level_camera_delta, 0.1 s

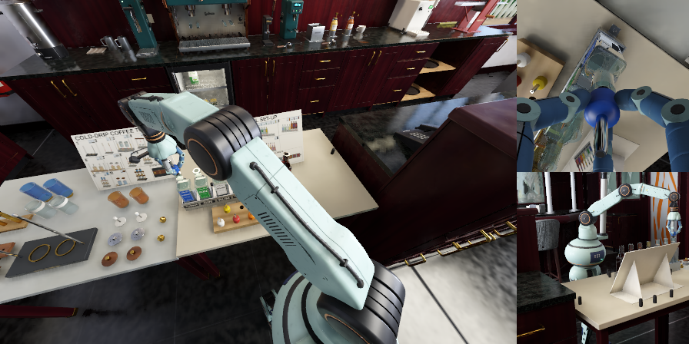R -326 516 442, 0 100 -1, -28 1 96, 24, tips 0 -21 146, 17 10 145, -17 10 145. Base. Camera 1552, 0 77 63, 100 0 0

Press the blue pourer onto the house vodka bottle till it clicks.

R500518500500500500485t500520490i476485485m523486486 B500500500
